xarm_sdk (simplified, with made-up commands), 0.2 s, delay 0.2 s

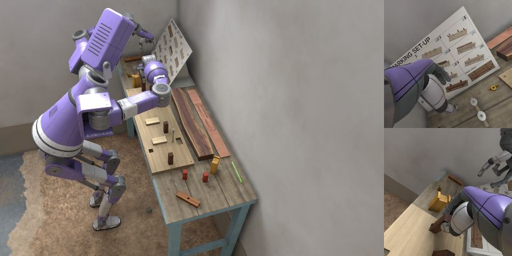R 375 295 890, -1 0 -100, 0 100 0, 17, tips 15 30 124, 23 61 125, 6 62 125, -10 42 56. L 453 484 972, 0 0 -100, -100 0 0, 54, tips 15 -12 124, 24 -81 125, 6 -81 125, -10 -40 66. Base. Camera 56 -1259 2107, 28 64 -72, 94 -33 7
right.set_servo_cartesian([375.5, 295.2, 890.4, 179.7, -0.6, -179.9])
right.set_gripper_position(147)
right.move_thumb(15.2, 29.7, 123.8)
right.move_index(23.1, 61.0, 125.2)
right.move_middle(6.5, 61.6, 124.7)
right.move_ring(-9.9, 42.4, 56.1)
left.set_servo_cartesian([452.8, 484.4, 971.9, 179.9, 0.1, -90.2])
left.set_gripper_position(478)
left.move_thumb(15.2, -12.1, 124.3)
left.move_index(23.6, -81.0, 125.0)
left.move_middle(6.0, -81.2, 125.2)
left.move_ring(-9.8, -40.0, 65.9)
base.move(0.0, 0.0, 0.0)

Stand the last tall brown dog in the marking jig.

right.set_servo_cartesian([375.1, 295.3, 880.3, 179.7, -0.6, -179.8])
right.set_gripper_position(17)
right.move_thumb(17.2, 50.9, 116.6)
right.move_index(21.5, 49.5, 121.3)
right.move_middle(5.4, 51.9, 120.3)
left.set_servo_cartesian([453.0, 484.5, 971.6, 179.9, 0.1, -90.2])
left.move_index(23.6, -81.2, 125.1)
left.move_ring(-9.8, -40.2, 65.4)
base.move(-0.1, -0.1, 0.0)
